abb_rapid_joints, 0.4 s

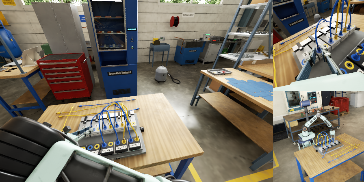R joints -73 50 -14 96 -60 62 135, 476 331 100, 74 -47 -48, -52 -85 5, 21. Torso joints 364. Base. Head -12 33. Camera 8 117 670, 82 -17 -55, -20 -98 0
MoveAbsJ [-73.2,49.6,-14.3,96.2,-59.5,62.4,134.9], vmax, fine, tool0;
g_MoveTo 21.3;
Set_torso [364.4];
Set_base [0.0,0.0,0.0];
Set_head [-11.6,33.5];

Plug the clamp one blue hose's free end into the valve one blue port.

MoveAbsJ [-73.5,42.5,-11.0,95.0,-54.4,64.2,129.5], vmax, fine, tool0;
